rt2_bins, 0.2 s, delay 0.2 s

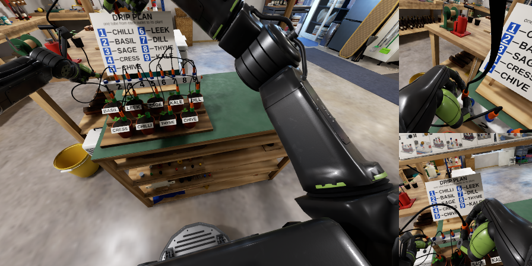R 627 107 445, 39 61 -69, 89 -44 12, 2, tips 19 34 106, 18 56 108, 7 45 62, -10 43 56, -22 42 50. L 779 310 217, 58 -45 -68, -61 -79 1, 2, tips 18 -33 106, 20 -56 108, 7 -45 63, -10 -43 56, -22 -41 51. Base. Camera 102 -15 493, 65 -14 -74, -21 -98 0

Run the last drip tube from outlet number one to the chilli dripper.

0 128 129 128 128 129 128 255 128 128 128 128 128 128 128 128 128 128 128 128 128 128 128 128 128 128 128 128 128 255 128 128 128 128 128 128 128 128 128 128 128 128 128 128 128 128 128 128
